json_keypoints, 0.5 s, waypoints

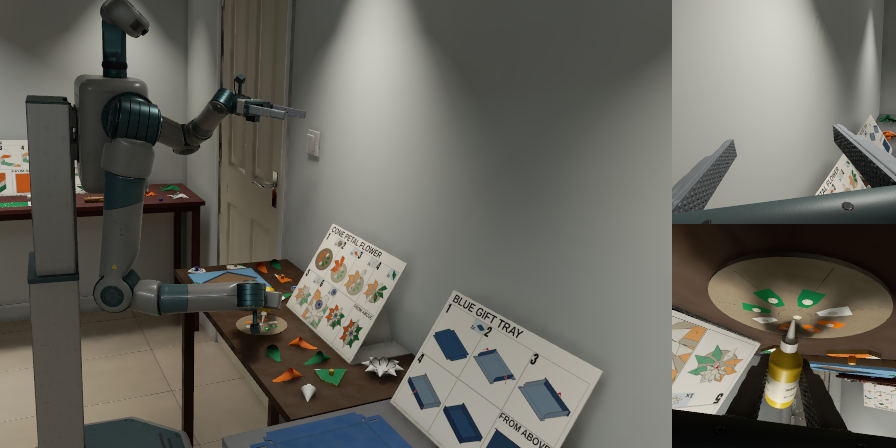R 459 -135 48, 45 78 -43, -87 50 0, 37. L 585 60 593, 66 -75 -7, -75 -66 3, 128. Camera -122 -1799 758, 42 87 -25, 91 -41 7
{"right": {"points": [404.3, -228.6, 99.3, 483.3, -148.8, 48.4, 434.1, -120.4, 48.2]}, "left": {"points": [506.1, 149.4, 601.7, 529.8, 10.6, 595.2, 640.6, 108.5, 591.2]}}

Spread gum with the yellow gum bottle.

{"right": {"points": [415.7, -275.5, 141.0, 490.9, -193.3, 90.5, 449.4, -169.4, 90.3]}, "left": {"points": [506.0, 149.4, 601.8, 529.6, 10.6, 595.2, 640.5, 108.6, 591.3]}}
